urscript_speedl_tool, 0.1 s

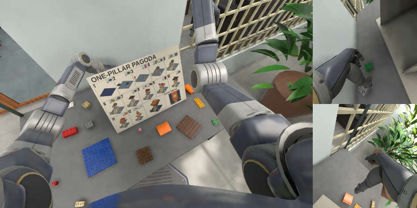R 203 349 615, 0 100 0, 74 0 67, 96, tips 15 -12 123, 21 106 124, 4 106 125, -13 107 122, -28 104 102. L -229 606 512, 3 100 -3, -72 0 -69, 39, tips 16 -9 118, 15 -82 116, 6 -44 75, -10 -40 66, -21 -39 59. Base. Camera 645, 0 86 51, 100 0 0

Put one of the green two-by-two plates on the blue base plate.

speedl(in_tool([-0.002, 0.003, 0.001, 0.00, 0.00, 0.00]), a=5) # right
rq_move(0) # right
set_thumb([0.000, 0.000, 0.000]) # right
set_index([0.000, 0.000, 0.000]) # right
set_middle([0.000, 0.000, 0.000]) # right
set_ring([0.000, 0.000, 0.000]) # right
set_little([0.000, 0.000, 0.000]) # right
speedl(in_tool([-0.012, -0.041, 0.007, 0.00, -0.10, 0.21]), a=5) # left
rq_move(186) # left
set_thumb([0.007, -0.029, -0.004]) # left
set_index([0.007, 0.035, 0.000]) # left
set_middle([0.000, 0.000, 0.000]) # left
set_ring([0.000, 0.000, 0.000]) # left
set_little([0.000, 0.000, 0.000]) # left
set_base([0.000, 0.000, 0.00])
